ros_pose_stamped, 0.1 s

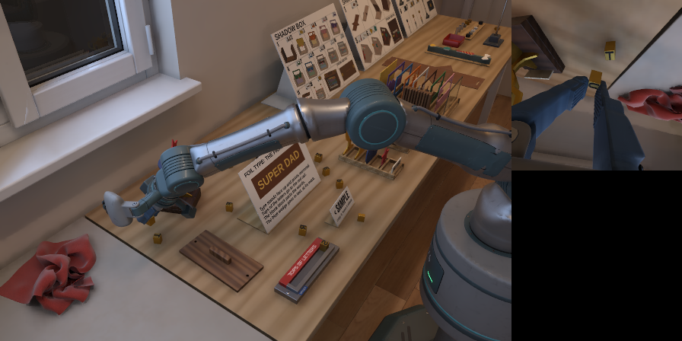R 879 132 64, 55 -24 -80, 40 92 0, 15. Base. Camera 472 854 785, 15 -79 -60, -98 -18 -1
pose: {position: {x: 0.8793, y: 0.1317, z: 0.0643}, orientation: {x: 0.194, y: 0.928, z: -0.065, w: 0.310}}
gripper: {position: 0.0154}
base: {forward: 0.0000, left: 0.0000, turn_left: 0.000}

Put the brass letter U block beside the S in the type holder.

pose: {position: {x: 0.8262, y: 0.1310, z: 0.0918}, orientation: {x: 0.303, y: 0.896, z: -0.113, w: 0.306}}
gripper: {position: 0.0000}
base: {forward: 0.0001, left: 0.0000, turn_left: 0.000}
